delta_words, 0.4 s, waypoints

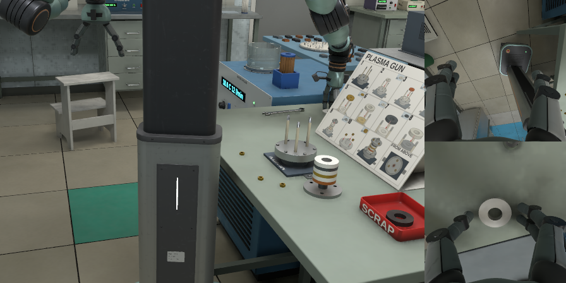R 455 537 1701, 0 100 0, -1 0 100, 76, tips 0 -47 145, 12 46 147, -12 46 146. L -349 329 1554, 0 100 0, 100 0 -1, 126, tips 0 75 145, 12 -74 147, -12 -74 147. Base. Camera 554, 2 37 93, 100 -4 0

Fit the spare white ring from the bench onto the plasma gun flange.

R down 1 near 1 tipaway 0 close 4t500503500i500496500m500496500 L left 1 near 1 tipaway 0 B500500500
